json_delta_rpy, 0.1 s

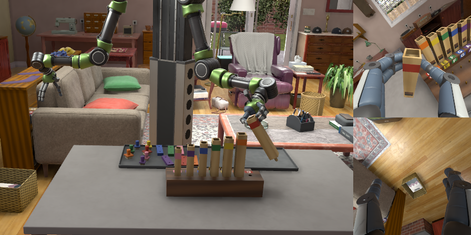R 275 -598 115, 0 0 -100, 100 0 0, 126, tips 0 -75 146, 12 74 147, -12 74 147. L 384 702 255, 92 35 -19, 18 -79 -58, 30, tips 0 23 144, 12 -24 146, -12 -24 146. Base. Camera 1790 1198 722, -81 -49 -31, -53 85 3

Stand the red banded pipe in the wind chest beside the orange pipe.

{"left": {"position": {"x": 16.5, "y": 7.3, "z": 5.0}, "rotation": {"roll": -6.5, "pitch": -3.5, "yaw": 4.0}, "grip": 0.12}}
